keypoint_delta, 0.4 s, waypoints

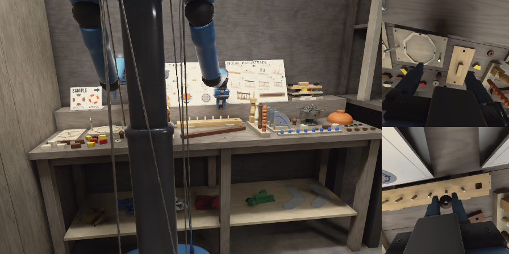R 188 355 1705, -2 98 17, 99 0 11, 29. L -425 254 1624, 0 100 0, 100 0 9, 94. Base. Camera 478, -1 27 96, 100 3 0

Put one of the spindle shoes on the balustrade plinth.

R499519501529499502472499496 L500518501 B500500500
